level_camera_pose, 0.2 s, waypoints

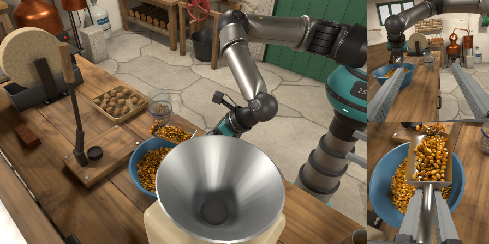R 31 553 524, -67 72 18, 45 20 87, 17. L 424 484 444, -81 -7 58, 58 -1 81, 80. Camera 723, -1 67 74, 100 1 0
R508638381433572518545520587017 L606621361419493558558499581080

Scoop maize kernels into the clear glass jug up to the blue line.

R503636403442573536568519571000
